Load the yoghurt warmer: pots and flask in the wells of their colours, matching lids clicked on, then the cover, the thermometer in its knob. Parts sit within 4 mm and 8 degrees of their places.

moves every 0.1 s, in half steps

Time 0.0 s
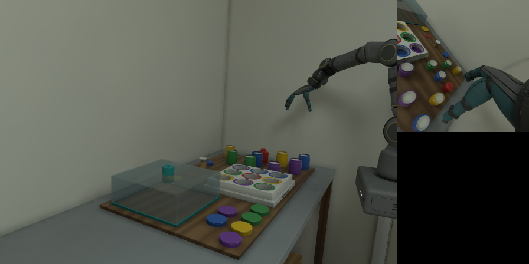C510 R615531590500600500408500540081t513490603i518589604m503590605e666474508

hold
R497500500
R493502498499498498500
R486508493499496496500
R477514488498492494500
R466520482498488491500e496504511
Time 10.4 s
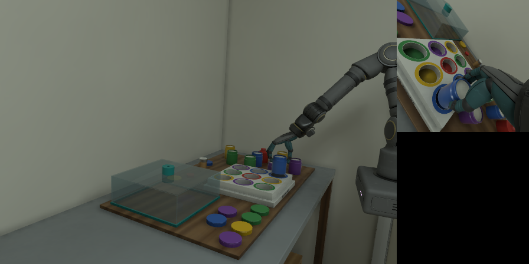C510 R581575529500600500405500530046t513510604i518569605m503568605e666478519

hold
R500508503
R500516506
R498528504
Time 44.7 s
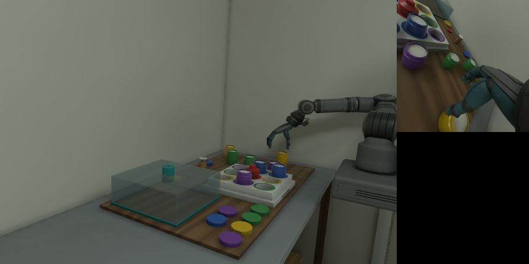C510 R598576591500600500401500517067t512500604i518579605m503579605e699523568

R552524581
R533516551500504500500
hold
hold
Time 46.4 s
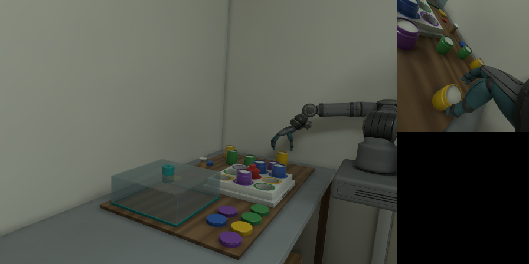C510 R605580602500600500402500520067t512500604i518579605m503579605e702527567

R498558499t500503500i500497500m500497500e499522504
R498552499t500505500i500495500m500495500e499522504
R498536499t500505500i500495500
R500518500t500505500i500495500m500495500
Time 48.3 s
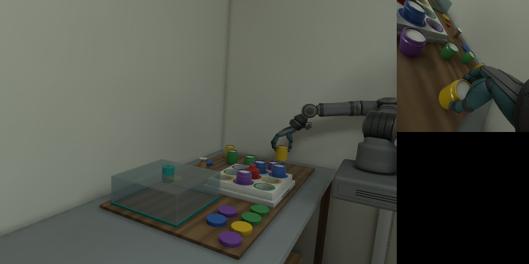C510 R602579593500600500401500517047t512509604i518568605m503569605e702525566

R453442376500484500500e482456500
R449452368500484500500e471454504
R449460365500484500500e464458509
R449466362500484500500e454458511
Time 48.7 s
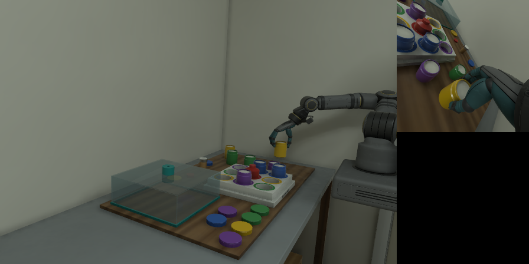C510 R594570574500600501400500509047t512509604i518568605m503569605e698518567

R449468362500484500500e444458513
R447470364500484500500
R447470364498484499500
R449470365498484499500
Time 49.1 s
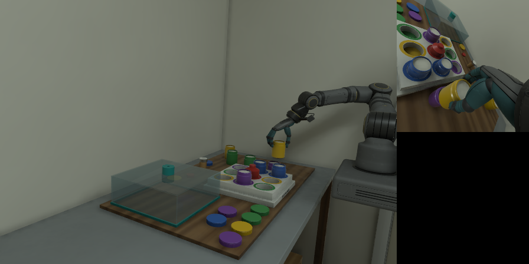C510 R586566553500600501400500501047t512509604i518568605m503569605e689510569

R447472364497484500500
R449476362499484502500e402454498
R449486362499484502500e391456492
R449500365499484502500e385458484
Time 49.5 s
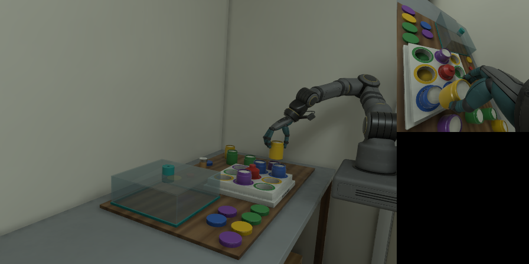C510 R578562532500600501400500492047t512509604i518568605m503569605e674503569

R453526376499484502500e384460476
R460552393500486500500e388466471
R472566424e410480474
R483566455e435490481
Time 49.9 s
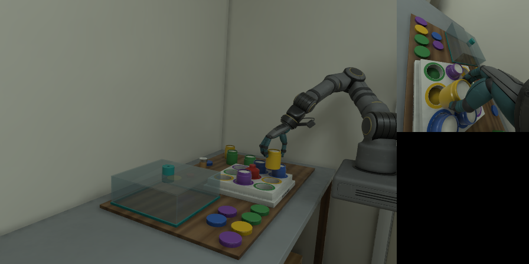C510 R571568515500600501401501485047t512509604i518568605m503569605e657497565

R493550481499498502500
R498532493
R500518500
hold
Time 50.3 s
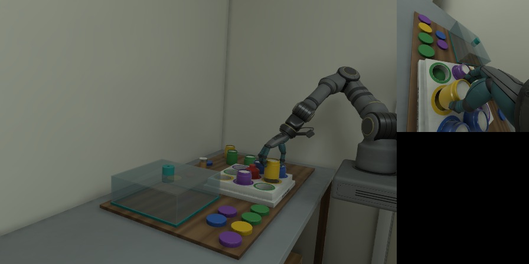C510 R570574512500600500401500484047t512509604i518568605m503569605e652497564

hold
hold
R500500500
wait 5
R500498503
hold
R502498501
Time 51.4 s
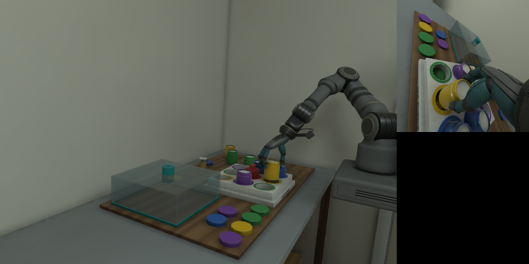C510 R570575512500600500401500484047t512509604i518568605m503569605e651497564

R502498501
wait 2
R503504500
R503512500
R504524498
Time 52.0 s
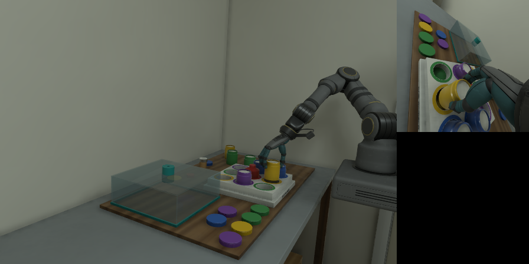C510 R570576512500600500401500484047t512509604i518568605m503569605e651497564

R503532500
R501536498
R502534501
R500526500
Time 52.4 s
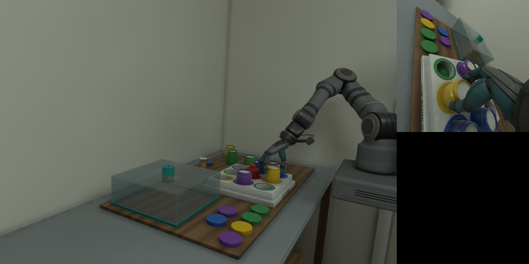C510 R570581512500600500401500484047t512509604i518568605m503569605e649499565

R500518503t501516498i500489499m501494499
R499510502t500506500i500496500m500498500
R500508503t500499500i500501500m500501500
Rt500499500i500501500m500501500
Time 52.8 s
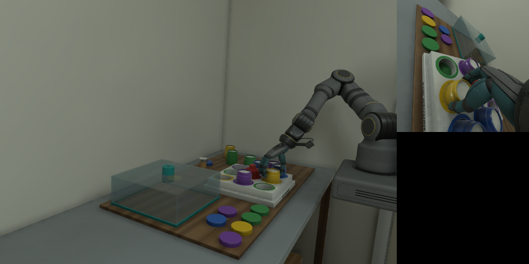C510 R570584512500600500401500484048t512508604i518568605m503570605e647500565

R500498500t500499500i500502500m500502500
R500476500t500498500i500503500m500503500
R500452503t500495500i500506500m500506500
R504430519500502500500t501494500i500506500m500506500
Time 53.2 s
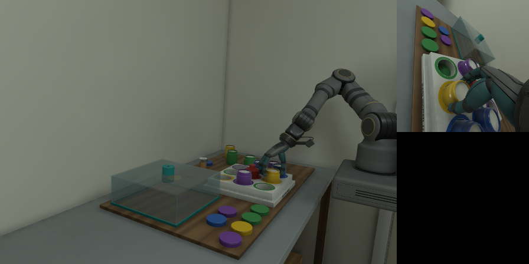C510 R570582512500600500401500484055t512505604i518572605m503573605e649499564

R512422542500506500500t501498500i500503500m501502500
R524444577500510500500t500496500i500504500m501503500e592494512
R533472609500514500500e603514521
R540496636500518500500e608528523
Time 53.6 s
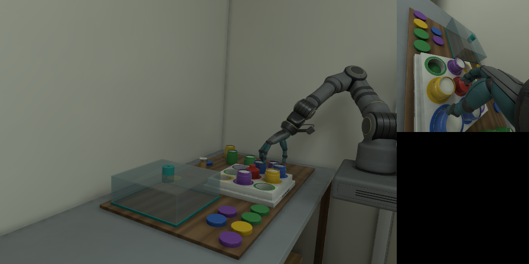C510 R573572521500600500401500488065t512500604i518578605m504578605e661496565

R544510647500520500500
R545518651500520500500m500501500
R544526647500520500500
R536532625500518500500
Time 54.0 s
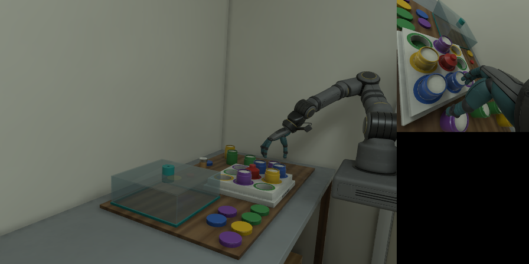C510 R580574543499600500400499498067t512499604i518579605m504579605e677501567

R528536594501514498500e543526505
R518528560e522518505
R508518531
hold
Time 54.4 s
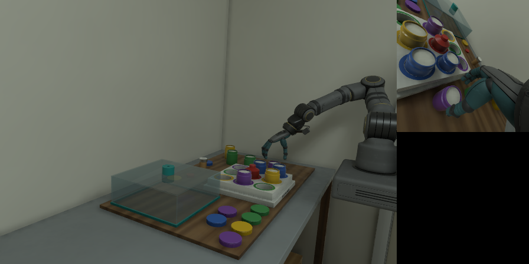C510 R584579555500600500400500504068t512499604i518579605m504579605e683505568

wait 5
R498498499
hold
hold
hold
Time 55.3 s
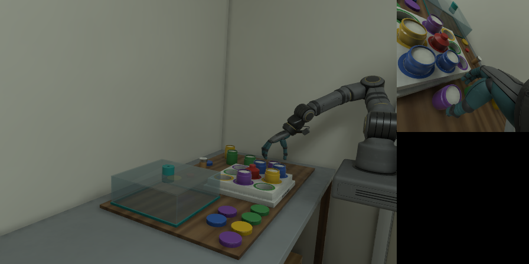C510 R584579556500600501400500505068t512499604i518579605m504579605e682505568

hold
R499512502
R499524502497500500500
R496544502
R499558502t501503500i500498500m500497500
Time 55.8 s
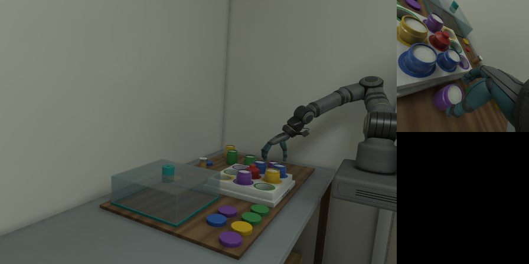C510 R584582556500600500400500505068t512499604i518579605m504579605e681505569

R499552502500500500500t501505500i500495500m500495500
R500536500t500505500m500495500
R500518500t500505500i500495500m500495500
Rt500505500i500495500m500495500
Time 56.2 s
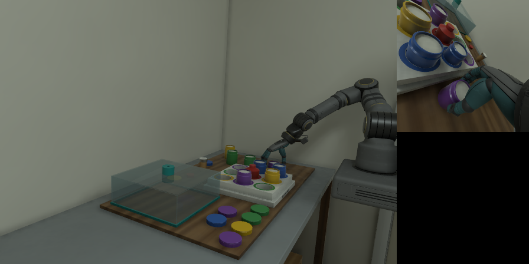C510 R583589556500600500400500505059t513503604i518574605m504574605e679507571

Rt500505500i500495500m500495500
Rt500505500i500495500m500495500
Rt500499500i500495500m500495500
Rt500504500i500498500m500499500
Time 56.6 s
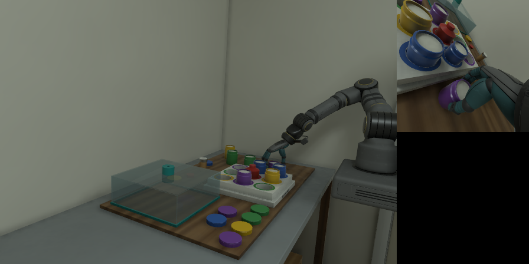C510 R583589556500600500400500505050t513506604i518569606m504569606e679507571

Rt501513499i500494499m500497499
Rt501522498i499490499m500496499
Rt501523497i499488498m500494498
R499496502t501522496i499486498m500492498
R497478500t501522497m500491499
R494452500i500485498m500491499
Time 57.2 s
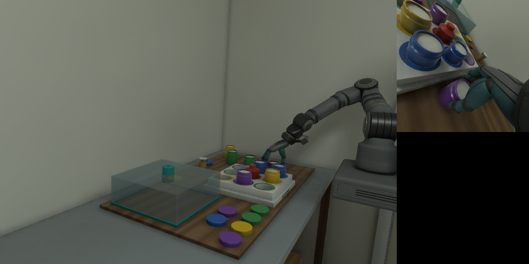C510 R583589556500600500400500505047t513509604i518569605m503569605e679507570

R483416499e511474481
R467386496e503476484
R437378488e472480492
R410388482e436482501
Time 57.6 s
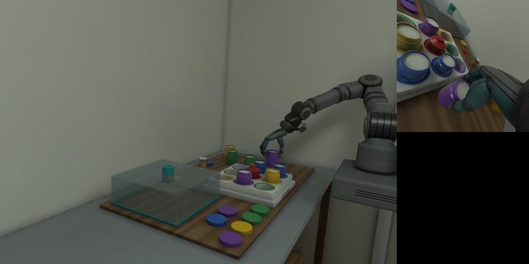C510 R579574555500600500400500505047t513509605i518568605m503569605e679503568

R382418476e395486506
R363450473e368494504
R359490475e358506501
R369524476e365518496
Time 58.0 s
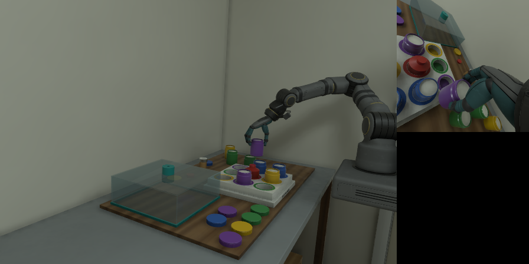C510 R560564552501600500400501504047t513509605i518568605m503569605e662502569

R401548481e393524496
R437560488e426524498
R470552495e459518499
R489538501e482512500
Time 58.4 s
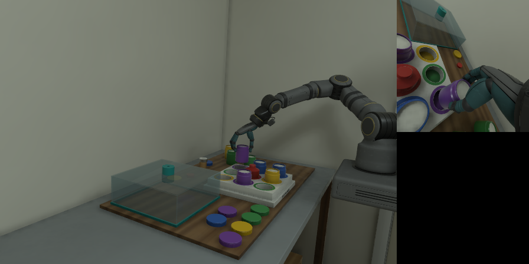C510 R548572549501600499400501505047t513509605i518568605m503569605e648505569

R496520502e492506501
R499510502e497504500
R500504500
hold
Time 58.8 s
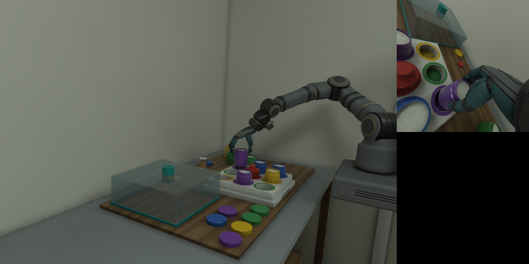C510 R547575550500600500400500505047t513509605i518568605m503569605e647506569

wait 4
R502498501
hold
hold
R504506501
R506514502
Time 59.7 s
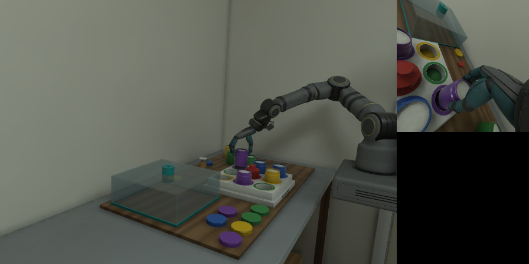C510 R547575550500600500400500505047t513509605i518568605m503569605e647506569

R506526502
R504534501
R503536500
R501534498
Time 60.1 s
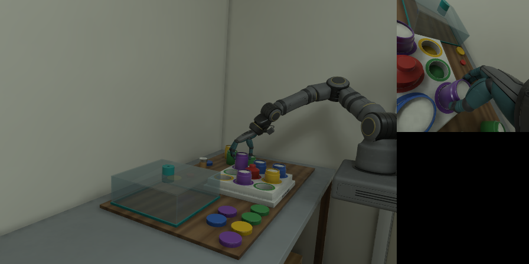C510 R548580550500600500400500505047t513509605i518568605m503569605e646507569

R500526500
R500518500t501517498i499490499m501494499
R500512500t500506500i500496500m500498500
R502508501t500499500i500501500m500501500
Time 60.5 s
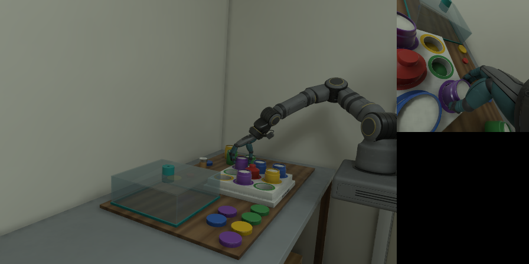C510 R548584550500600500400500505048t513508605i518568605m504569606e645508569

Rt500499500i500501500m500501500
R500498503t500499500i500502500m500502500
R500478506t500498500i500502500m500502500
R500452513500502500500t500495500i500506500m500506500e516490500
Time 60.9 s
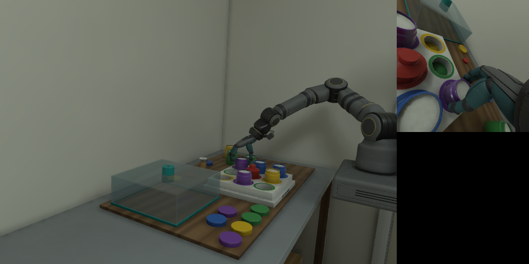C510 R548584550500600500400500505053t513506605i518571605m503571606e645508569

R499426541500508500500t500494500i500506500e526488503
R496416573500516500500t500497500i500504500m500503500e530490505
R495432611500522500500t500497500i500504500m500504500e526500509
R493460635500526500500e517512511
